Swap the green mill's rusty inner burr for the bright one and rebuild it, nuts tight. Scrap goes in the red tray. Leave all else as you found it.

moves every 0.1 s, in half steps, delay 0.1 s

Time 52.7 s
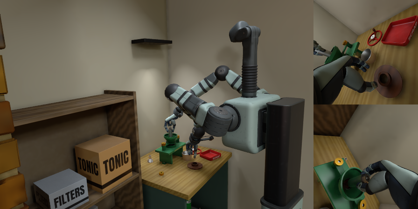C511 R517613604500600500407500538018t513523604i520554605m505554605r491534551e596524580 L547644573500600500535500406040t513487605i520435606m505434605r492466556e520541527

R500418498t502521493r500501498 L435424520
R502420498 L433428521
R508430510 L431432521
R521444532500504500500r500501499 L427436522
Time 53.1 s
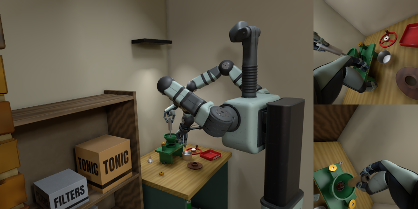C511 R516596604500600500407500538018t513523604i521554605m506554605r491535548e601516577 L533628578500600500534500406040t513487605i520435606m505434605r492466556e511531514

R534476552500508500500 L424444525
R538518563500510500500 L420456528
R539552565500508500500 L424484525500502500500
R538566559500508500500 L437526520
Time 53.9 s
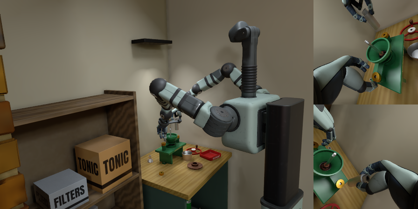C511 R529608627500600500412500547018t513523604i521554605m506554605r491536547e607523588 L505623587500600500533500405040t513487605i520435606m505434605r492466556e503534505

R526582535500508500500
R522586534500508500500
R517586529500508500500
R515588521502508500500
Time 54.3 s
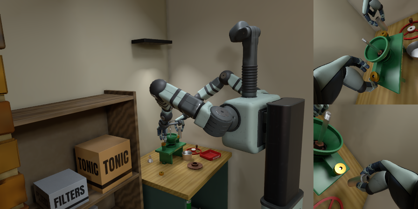C511 R535626636500600499415500553018t513523604i521554605m506554605r491536547e606535596 L505624587500600500533500405040t513487605i520435606m505434605r492466556e503535506

R511580512502508502500
R507566505500506502500
R504546501500504500500
R502526500
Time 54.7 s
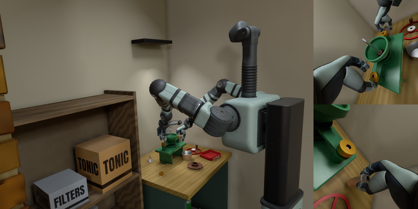C511 R537644640500600500418500558018t513523604i521554605m506554605r491536547e603547600 L505624587500600500533500405040t513487605i520435606m505434605r492466556e503535506

R502512498
R501508496
R501504496
R502500498
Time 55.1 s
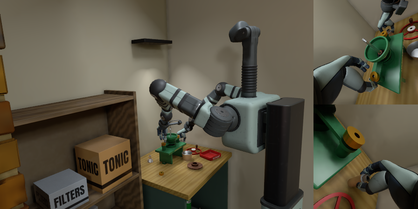C511 R537649640500600500419500558018t513523604i521554605m506554605r491536547e602551600 L505624587500600500533500405040t513487605i520435606m505434605r492466556e503535506

hold
hold
Rt501511497i499495498m500495498
Rt500501500i500499500m500499500
Rt500499500i500501500m500501500
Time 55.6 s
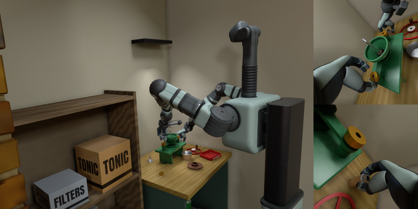C511 R537649640500600500419500558018t513523605i521554605m506554605r491536547e602551600 L505624587500600500533500405040t513487605i520435606m505434605r492466556e503535506

hold
Rt500499500i500501500m500501500
R502496498i500501500m500501500
R502484498t500496500i500505500m500506500
R502468498500502500500t500493500i499509500m500509500r500499504
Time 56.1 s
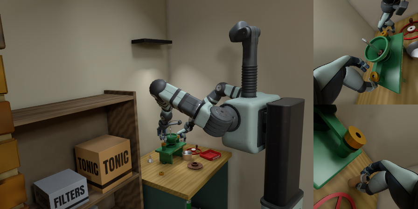C511 R537649640500600500419500558023t513520605i521556605m506556605r491536547e602551600 L505624587500600500533500405040t513487605i520435606m505434605r492466556e503535506

R502450498500506500500t500492500i499509500m500509500
R499434494500512500500t500495500r500499505
R495422487500516500500r500499504
R493418477500516500500r500499504
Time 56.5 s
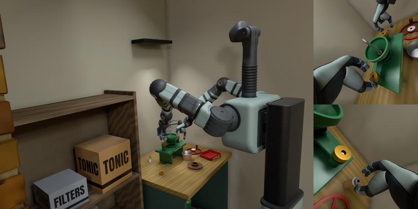C511 R537637639500600500423500564039t513513605i520565605m506565605r491534552e603543598 L505624587500600500533500405040t513487605i520435606m505434605r492466556e503535506

R485426460500516500500
R478440445500518500500
R471464435500518500500
R474490436500514500500
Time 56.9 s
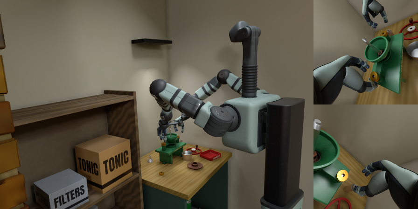C511 R533623630499600500432500573040t513513605i520566605m506566605r492534555e602531591 L505624587500600500533500405040t513487605i520435606m505434605r492466556e503535506

R481504451500510500500
R489506470500506500500
R497504486
R501500496
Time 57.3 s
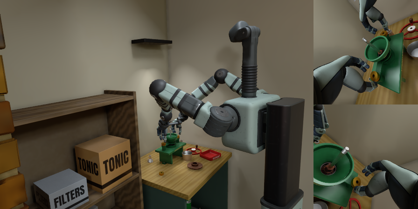C511 R528623620499600500437500577040t513513605i520566605m506566605r492534555e596530585 L505624587500600500533500405040t513487605i520435606m505434605r492466556e503535506

hold
hold
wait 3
R504500501
hold
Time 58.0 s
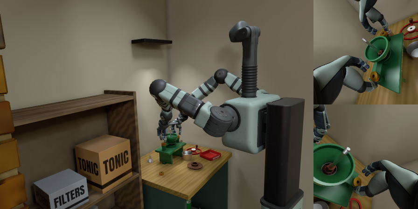C511 R528623620499600500437500577040t513513605i520566605m506566605r492534555e596530585 L505624587500600500533500405040t513487605i520435606m505434605r492466556e503535506

hold
hold
R502510498 L502510500
R503522497 L502522502
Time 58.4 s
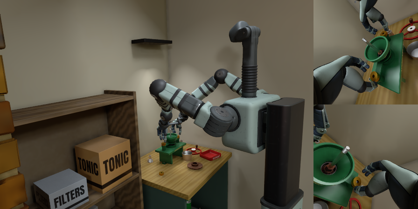C511 R529623621499600500437500577040t513513605i520566605m506566605r492534555e596530585 L505624587500600500533500405040t513487605i520435606m505434605r492466556e503535506

R504526499 L500526502
R504524499 L500526500
R503514497 L500514500e495518505
Le497512503
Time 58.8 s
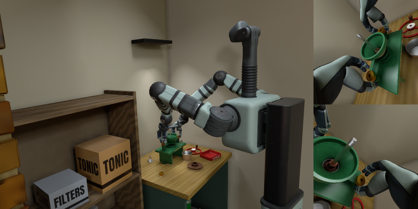C511 R529629621500600500437500577040t513513605i520566605m506566605r492534555e595533586 L505630587500600500533500405040t513487605i520435606m505434605r492466556e503538508

L502498498
hold
Rt500503500i500498500m500498500 Lt500498500i500503500m500502500
Rt500506500i500495500m500495500 Lt500495500i500506500m500505500
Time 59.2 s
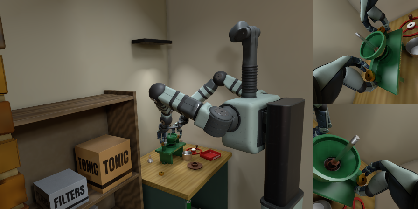C511 R529629620499600500437500577040t513513605i520566605m506566605r492534555e595533586 L505630587500600500533500406040t513487605i520435606m505434605r492466556e502539508

Ri500495500m500495500 Lm500505500
Rt500505500i500495500m500495500 Lt500495500i500506500m500505500
Rt500505500i500495500m500494500 Lt500496500i500507500m500505500
Rt500505500i500495500m500495500 Lt500496500i500506500m500505500
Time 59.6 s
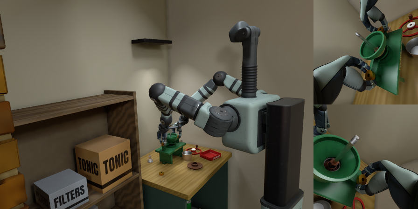C511 R529629621499600500437500577030t513518605i520561605m506561605r492534555e595533586 L505630587500600500533500406030t513483605i520441606m505439605r492466556e502539508

Rt500505500i500494500m500494500 Lt500496500i500507500m500505500
Rt500500499i500494500m500497500 Lt499500500i500502500m500505500
Rt500507498i500497499m500497498 Lt500499500i499503499m500501500
Rt501520494i499492497m499491496r500500498 Lt501486496i498509497m500505497r500500499
